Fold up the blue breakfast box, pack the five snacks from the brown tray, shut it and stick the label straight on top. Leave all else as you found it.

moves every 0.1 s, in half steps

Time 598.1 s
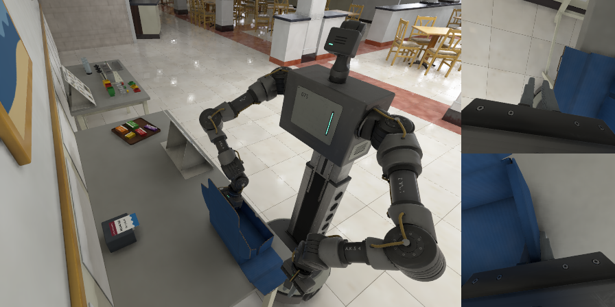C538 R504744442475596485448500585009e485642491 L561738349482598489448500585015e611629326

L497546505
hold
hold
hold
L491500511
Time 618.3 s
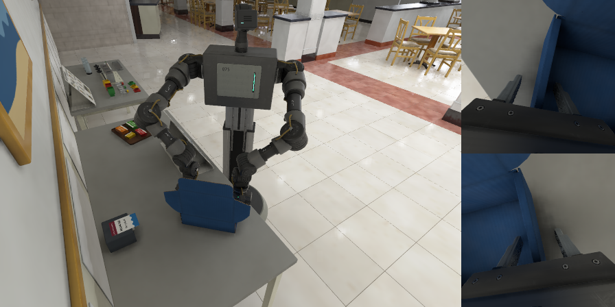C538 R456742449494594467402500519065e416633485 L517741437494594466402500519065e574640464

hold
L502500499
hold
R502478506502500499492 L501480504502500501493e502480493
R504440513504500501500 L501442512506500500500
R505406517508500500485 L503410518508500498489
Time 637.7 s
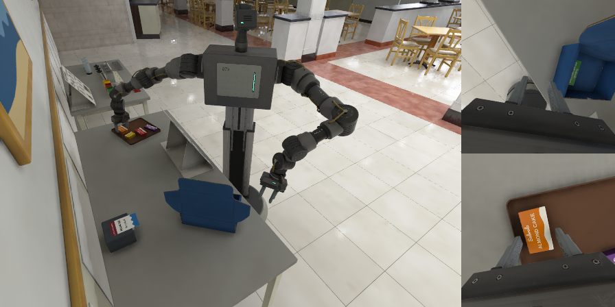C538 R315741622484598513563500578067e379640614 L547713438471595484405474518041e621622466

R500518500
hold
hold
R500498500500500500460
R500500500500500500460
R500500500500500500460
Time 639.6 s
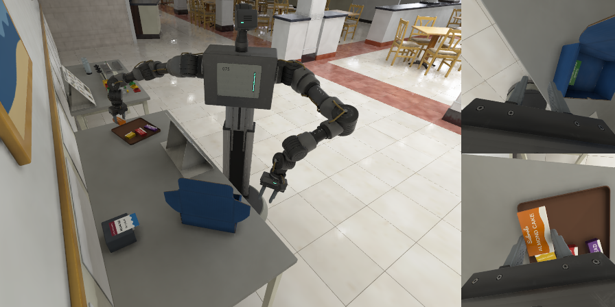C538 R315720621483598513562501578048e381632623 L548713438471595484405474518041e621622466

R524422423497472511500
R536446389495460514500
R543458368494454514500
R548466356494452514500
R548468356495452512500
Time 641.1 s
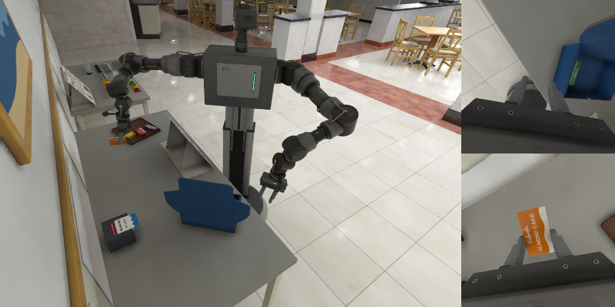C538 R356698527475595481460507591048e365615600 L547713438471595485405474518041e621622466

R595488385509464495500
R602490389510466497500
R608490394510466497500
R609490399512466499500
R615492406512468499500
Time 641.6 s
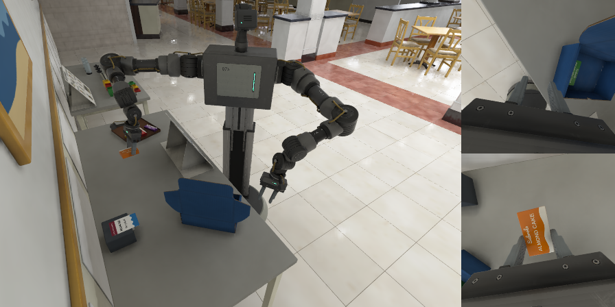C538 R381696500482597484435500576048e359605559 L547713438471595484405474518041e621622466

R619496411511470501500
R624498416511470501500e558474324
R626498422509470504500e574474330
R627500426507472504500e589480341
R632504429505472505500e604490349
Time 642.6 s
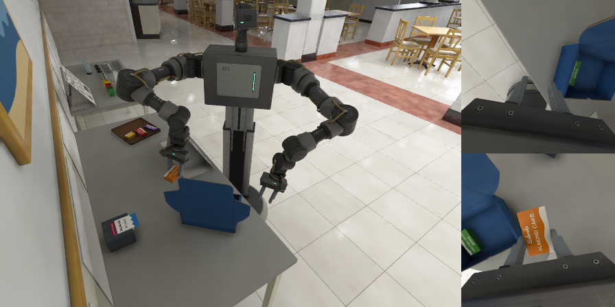C538 R445700465482597486409489539048e404599486 L547713438471595484405474519041e621622466

R637532448498480499500
R635536446496480495500
R631548449496480493500
R625552449495482489500
R615558452494484487500
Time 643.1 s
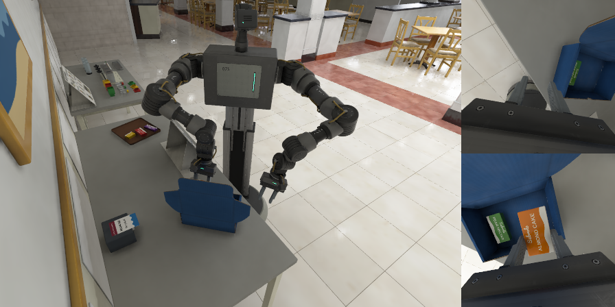C538 R474709454488598482403493525048e432608475 L547713438471595485405474518041e621622466

R589566461495488489500
R560572469495492491500
R530582479
R507588488499498496500
R496588493
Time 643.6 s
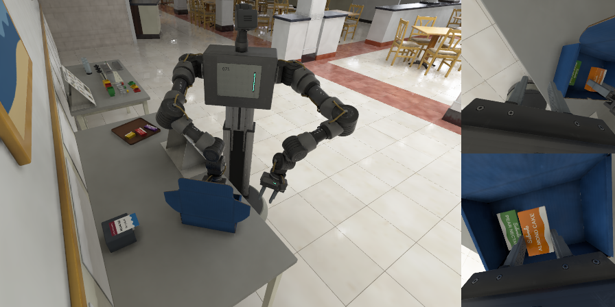C538 R488730447496598480402500519048e444624475 L547713438471595484405474518041e621622466

R492580494
R493564498
R496548501498500501511
R498524501
R498510501
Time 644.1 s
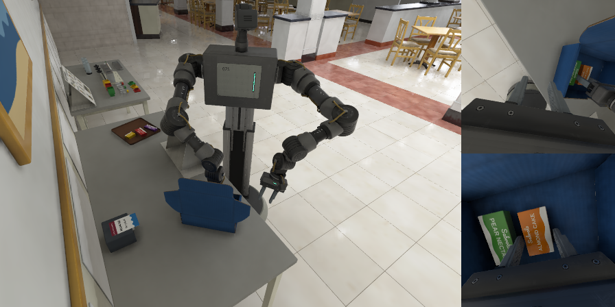C538 R488742446496598480402500519059e446634478 L548713438471595485405474518041e621622466

hold
hold
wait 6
R499454504
R500408508
R501378510
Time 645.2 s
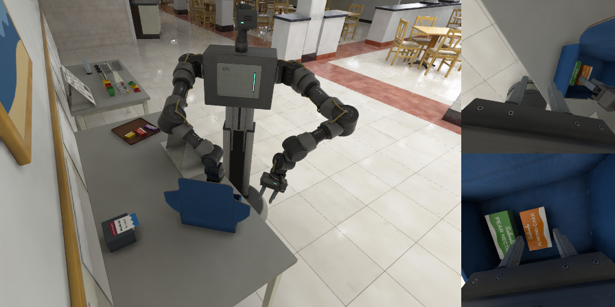C538 R488734447496598479402500518059e443629476 L547713438471595485405474518041e621622466

R494382514500502500500e467412486
R459398517495508497500
R417418521492516494500
R379444527490522492500
R360460532492526494500
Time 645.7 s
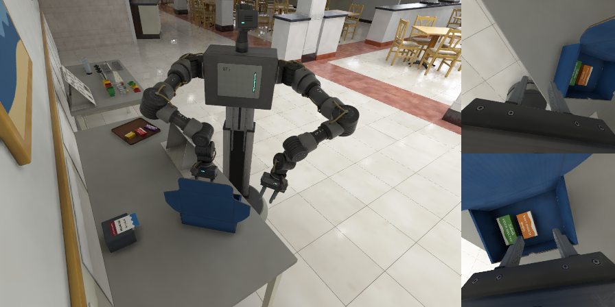C538 R475711451497597475404504527059e424613477 L548713438471595485405474518041e621622466

R355476544496528495500e364474556
R358486556501530496500e369478565
R366496570505530495500
R370500579505530496500
R374504591507532496500
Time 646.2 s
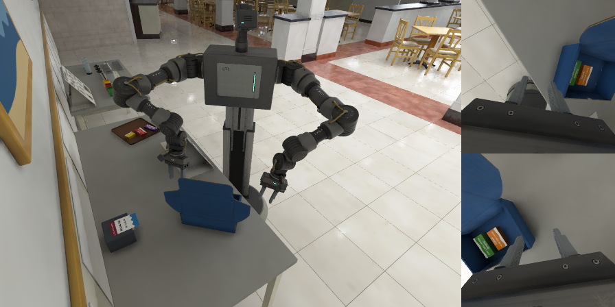C538 R441708466495597475414508550059e392609495 L548713438471595485405474518041e621622466

R380506597508532498500
R386508604508534498500e407498606
R391508609508536498500e413496615
R398506611507536496500
R399508617507536496497e425512651
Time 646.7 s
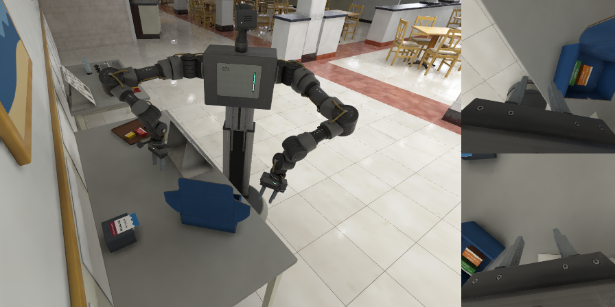C538 R413710491492598483432507573059e370609523 L548713438471595485405474518041e621622466

R402506618505536496500e437514664
R403506622504538499500e451504667
R407506623504540499500
R412506626503542497500
R415506627503542497500
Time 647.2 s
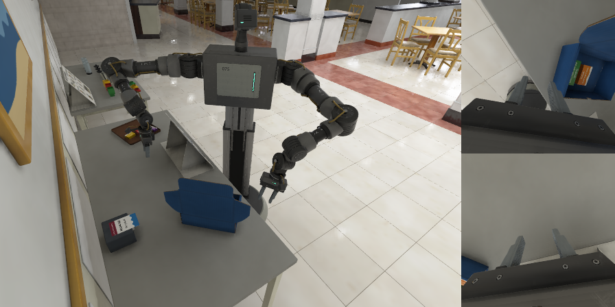C538 R390711521490599489459506591056e359610564 L547713438471595485405474518041e621622466

R417506629504544499500
R418508631504544499500e528490660
R422508631502544499500e539488655
R425508633502546499500e549488642
R427506636504548501500e551486625
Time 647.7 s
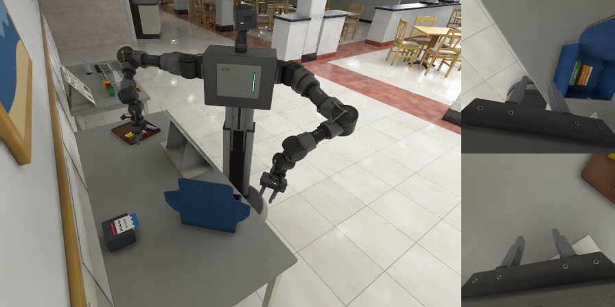C538 R370713553489599496496504600056e366607604 L547713438471595485405474519041e621622466

R431508635504548501500e552488606
R434512638504548501500e554486589
R439514639505550503500e549492580
R444514642505552503500
R454520643505552505500
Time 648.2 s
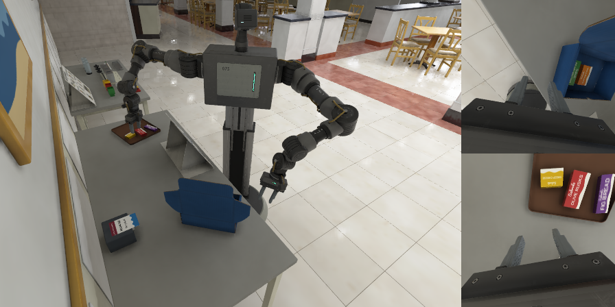C538 R354716586488599504537501593056e378604626 L547713438471595485405474518041e621622466

R464526647506552507500e546508554
R482532631507548511500e545520550
R497536611507542511500e540528541
R503524565504526507500
R503510526503512503500
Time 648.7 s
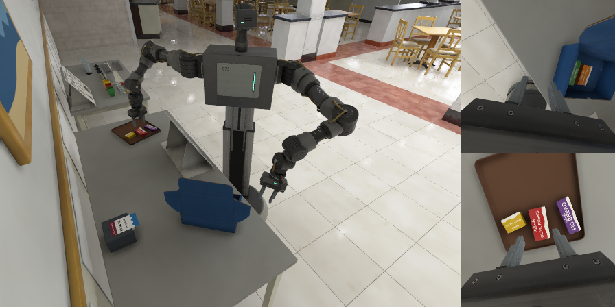C538 R350723616485598514568500573056e388608636 L547713438471595484405474518041e621622466

hold
hold
hold
R502530499
R505562496500500500503
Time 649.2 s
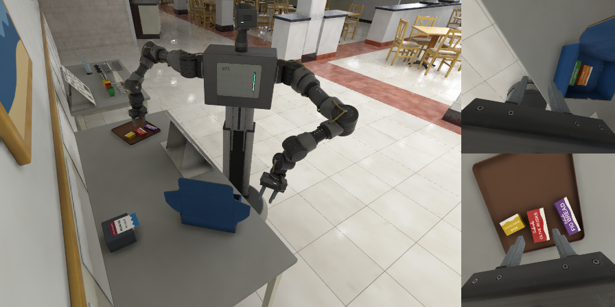C538 R350724616485598515569500572056e388610636 L547713438471595485405474518041e621622466

R505576495
R502566493
R501554498e510558497
R502546499e525560510
R502528501e524546510
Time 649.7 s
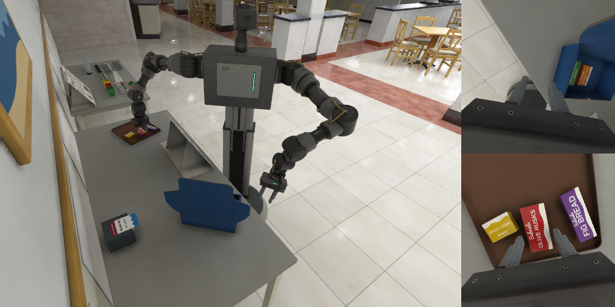C538 R351740615485598515569500572059e389624634 L547713438471595485405474518041e621622466

hold
hold
R500500500500500500460
R500500500500500500460
R501500502500500500460
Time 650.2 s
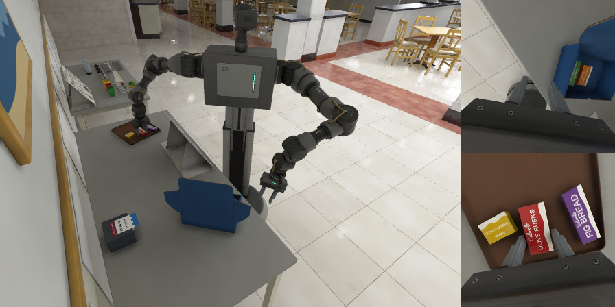C538 R351742615485598514569500572046e390627634 L547713438471595485405474518041e621622466

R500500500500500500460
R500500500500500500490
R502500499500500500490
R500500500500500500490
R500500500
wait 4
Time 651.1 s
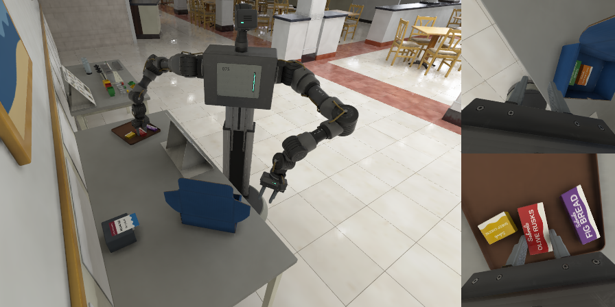C538 R351742615485598514569500572043e390627634 L547713438471595485405474518041e621622466

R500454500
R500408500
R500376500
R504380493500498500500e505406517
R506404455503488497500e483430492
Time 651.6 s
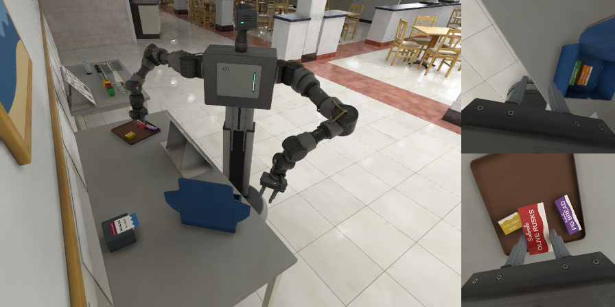C538 R351722615485598514569500573045e390610638 L547713438471595485405474518041e621622466

R509434412507476494500e455456456
R515466373508468492490e425480425
R525486358508464492490e419498408
R536496351505462495490e423510401
R545498353504462499500e427518392
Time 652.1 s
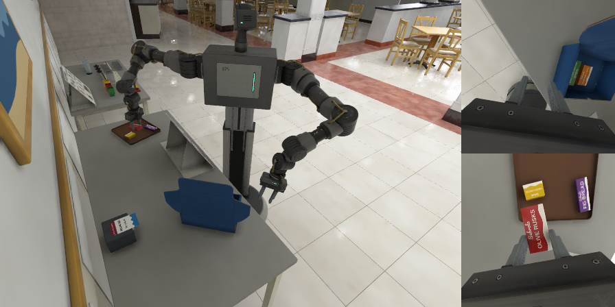C538 R356713586486598516548493587043e375605621 L547713438472595485405474518041e621622466

R551502355500460500500e434516379
R556504356498458501500e439516369
R560506355498458499500e443506352
R564506356496458499500
R568506361496458499500
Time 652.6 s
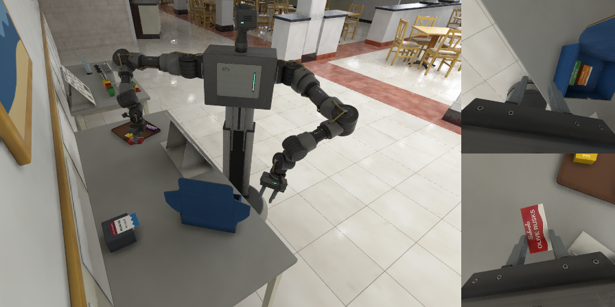C538 R370714551481598509515494599043e361608588 L547713438471595484405474518041e621622466

R574504363494458500500
R579500366496458499500
R582498368495458497500
R586498368495456497500
R588496374495456497500e534508354
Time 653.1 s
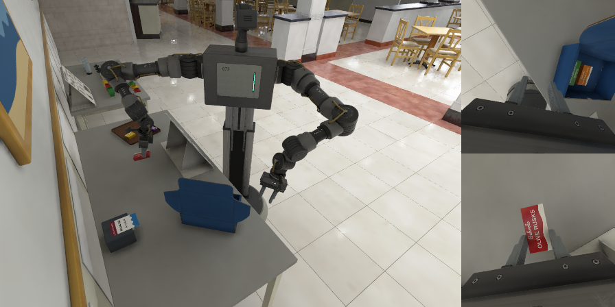C538 R389715518481598498479498598043e360613549 L547713438471595484405474518041e621622466

R593492377495456497500e544502357
R600488379497454497500e555498360
R603484385498454499500e563498368
R609482389498454499500e572496377
R614480394498454499500e581486380
